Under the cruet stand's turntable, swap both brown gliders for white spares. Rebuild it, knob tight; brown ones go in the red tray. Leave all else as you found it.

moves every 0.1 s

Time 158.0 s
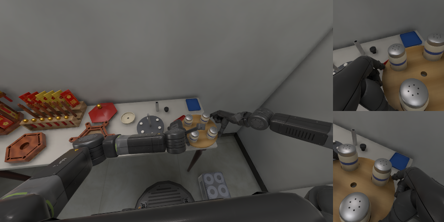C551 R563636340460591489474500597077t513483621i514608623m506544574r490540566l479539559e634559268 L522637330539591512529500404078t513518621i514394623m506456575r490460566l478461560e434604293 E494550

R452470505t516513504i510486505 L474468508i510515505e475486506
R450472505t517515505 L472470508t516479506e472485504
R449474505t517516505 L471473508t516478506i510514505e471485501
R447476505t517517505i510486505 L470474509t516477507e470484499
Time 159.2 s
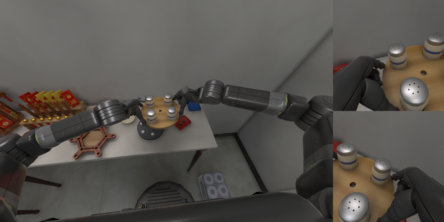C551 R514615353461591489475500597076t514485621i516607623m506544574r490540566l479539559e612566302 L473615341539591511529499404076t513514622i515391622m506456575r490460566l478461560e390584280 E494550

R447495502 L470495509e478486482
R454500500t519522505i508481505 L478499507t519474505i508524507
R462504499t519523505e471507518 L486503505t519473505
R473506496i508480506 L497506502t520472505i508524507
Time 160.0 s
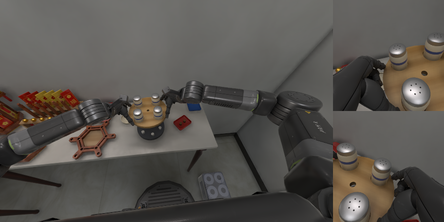C551 R498619357461591489474500597075t514485622i516608623m506544574r490540566l479539559e598570312 L456619345539591512529500404074t514514622i516393623m506456575r490460566l478461560e380580269 E494550

Ri508477506
Rt521526505 L513497499t518471505i507525506
R487499492t521526504 L513499498t518471505
R487503491i507476506 L513502497t519470505
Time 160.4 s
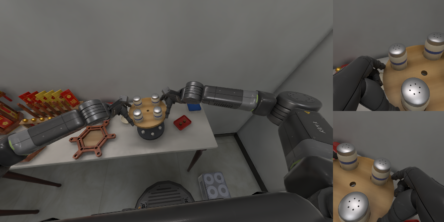C551 R498620356461591489474500597075t514486622i516608623m506544574r490540566l479539559e598570312 L456620345539591512529500404074t514514622i515393623m506456575r490460566l478461560e380580269 E494550

R487505491t521527504 L513504498i508526506
R487505492i507475506 L513505499i507526506
R487505493t521528504 L514505499i507526506
R488505493i507474506 L514504498i507526506
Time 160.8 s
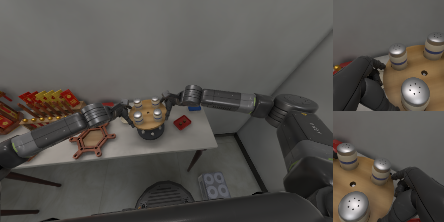C551 R498624356461591489474500597074t514486622i516608623m506544574r490540566l479539559e598572311 L456624345539591511529500404074t514513622i515394623m506456575r490460566l478461560e380582268 E494550

R488504492 L514503499
R487502492i506474506 L514502499i507527506
Rt521529504i506473506
Rt521528504
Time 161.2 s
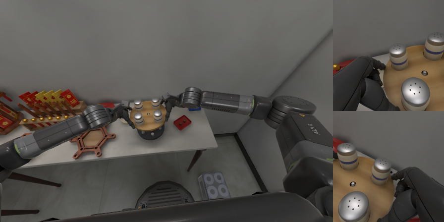C551 R498626356461591489474500597074t515486622i515607623m506544574r490540566l479539559e598574311 L456626345539592512529500404073t514514622i515395624m506456575r490460566l478461560e381583268 E494550

hold
R488496493t522527504i507473506
R488497493t522526504i507472506 L514497499
R487503493t521525504 L514503499
R487511493 L514510499
R487518492t521525504i507472506 L514517499
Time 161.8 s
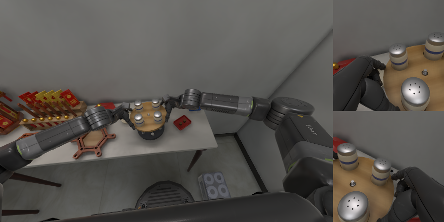C551 R498629356461591489474500597075t515485622i515607623m506544574r490540566l479539559e597575311 L456629345539592511529500404073t514513623i515395624m506456575r490460566l478461560e381584267 E494550

R487521492t520524504i506471506e491513500 L514521499e508511502
R487523493t520523504 L514522499i507525505e508511502
R487523493 L514522499e509513501
R489523492t520523505 L513523498e509514500
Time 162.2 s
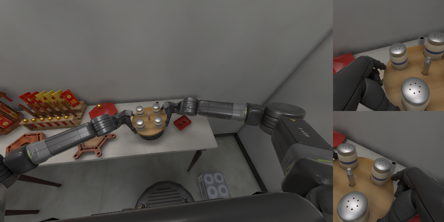C551 R498641356461591489474500597075t516484622i515606624m506544574r490540566l479539559e596581309 L456641345539592511529499404072t515513623i515395624m506456575r490460566l478461560e383588266 E494550

R490522493t519522505 L511521498
R491519493 L510516499
R492514493t516523505 L510512498
R492509494t514524505 L509508498t517474503i506523504
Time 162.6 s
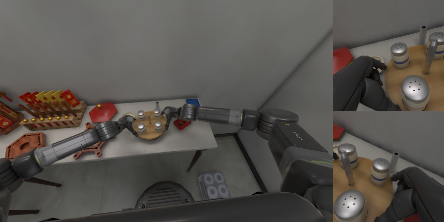C551 R499650356461591489474500596074t520484622i515603625m506544574r490540566l479539559e595585307 L455650344539591511528500404069t516510624i517396624m506456575r490460566l478461560e384592264 E494550

R493506495t512523505i506475505 L508504498t516475503i505523504
Rt512522504i506477504 L509500499t515477503i504522504
R491501494t511521504i505479504 Lt514479502i503521504
Rt509521504i505481503 Lt514480502i503520504
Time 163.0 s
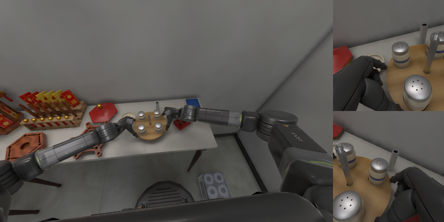C551 R499651357460591490474499596069t520487623i516598626m506544574r490540566l479539559e595586308 L454652344539591512528501404066t517508624i518397625m506456575r490460566l478461560e384593264 E494550

Ri505484503 Lt514481502
Rt508521504i505486502 Lt513482503i502519504
R499500495t507521504i505488502 L501498497t513482503i502518504
R513498499t506521504i505489502 L487497493t512483503
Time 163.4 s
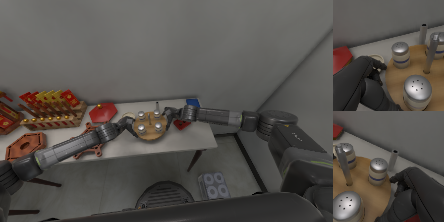C551 R500651357460591489473499596065t520490624i517597626m506544574r490540566l479539559e595586307 L454652344540591512528501404064t519507625i517399625m506456575r490460566l478461560e383592263 E494550

R518492501i504492501 L482491492t510486502i502515503
R514484501t502508502i504501500 L487482494t505495501i501504501
R508484501t494490498i498513497e507487502 L493483497t495509499i497486497
R504492500t491483497i495518496 L498492499t489516497i496482496
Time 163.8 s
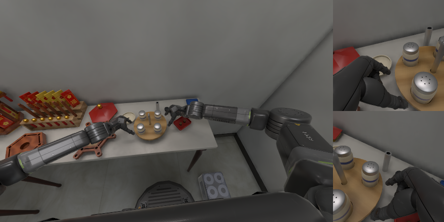C551 R505647358459591488472500596047t523504627i522589628m506544574r490540566l479539559e600581307 L448647342541591512527500404048t527496627i519409628m506456575r490460566l478461560e379587259 E494550

Rt492484496i494516495 L500498499t489515496i497485496
Ri496511496 Lt492510497
Ri498506498
hold
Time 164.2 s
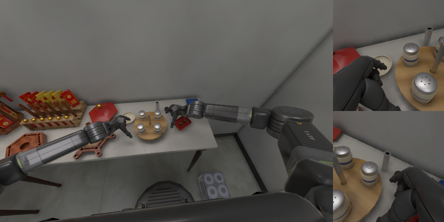C551 R506646358459590488472500596069t516489623i515601625m506544574r490540566l479539559e601581306 L448646342541591512527500404071t515511623i516395624m506456575r490460566l478461560e379587259 E494550

hold
hold
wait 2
Ri502501500m500500505 L501498499
Ri505501500m499506525
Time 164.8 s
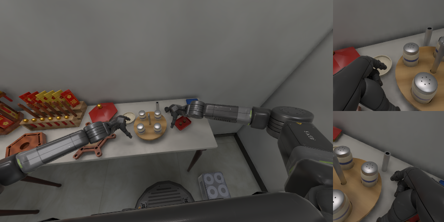C551 R506646358459591488472500596071t515488623i515605624m506543576r490540566l479539559e601581307 L448646341541591512527500404071t515512623i516395624m506456575r490460566l478461560e379587259 E494550

Ri507500501m498531545
Ri506500500m501557542 L500499499
Rm502555525
Rm500535505
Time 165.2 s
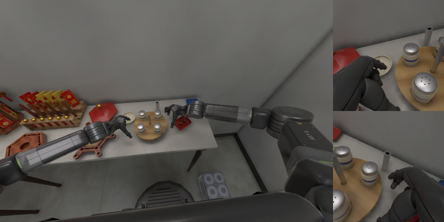C551 R506646358459590488472500596096t515488623i523605624m506593626r490540566l479539559e601581307 L448646341541591512527500404071t515512623i516395624m506456575r490460566l478461560e378587259 E494550

Ri501501500
hold
R501498501t500503501i500492502m500496500 L500499500500500501500
R506498505501498498500t500508501i500488501m500490500 L499499505500502503500
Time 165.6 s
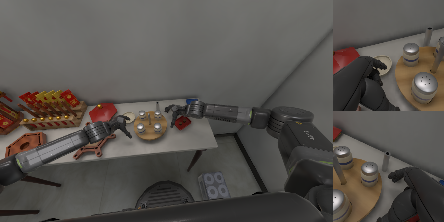C551 R506646358459590488472500596096t515488623i524606624m506606625r490540566l479539559e601580307 L448646341541591512527500404071t515512623i516395624m506456575r490460566l478461560e379587259 E494550

R510497511502496496500t500511501i500488501m500488500 L497500512499505505500e502493513
R511494520502493494500t499512500i500490499m500488500 L495501519498508507500
R508491528503491492500t499511500i500489500m500488500 L493501525498510510500
R501487535504490491500t500511500i500489500m500488500 L492502528498512512500
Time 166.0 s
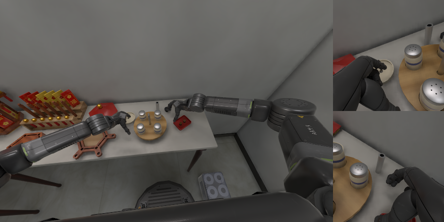C551 R510644366468594488463500593070t515503624i523588625m506589625r490540566l479539559e598574311 L445647349531595505517500401071t515512623i516395624m506456575r490460566l478461560e380584267 E494550

R491484538504489490500t500513500i500487500m500488500 L490503530499513513500
R481482538505489489500t500511500i500489500m500488500 L490504530500513514500
R474483533506489489500t500510500i500495500m500495500 L491506527500513513500
R469486525507489490500t500503500i500497500m500496500e455491517 L493507524501512512500
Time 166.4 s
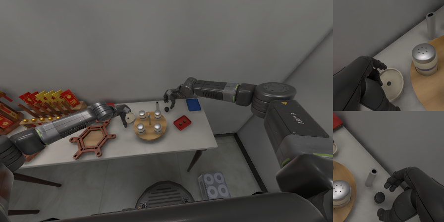C551 R503638382485598490448501586043t515517625i523575625m506575625r490540566l479539559e583567320 L441650362513599499497500400071t515512623i516395624m506456575r490460566l478461560e386581277 E494550

R467490517507489492500t500503500e457493513 L494508520502510511500
R468496506506491493500t500499500m500499500 L497509512502507508500
R471500499505493494500t500501500i500499500m500499500r500500499 L499508505501505505500
R478502494504494495500t500501500r499500500 L500504501
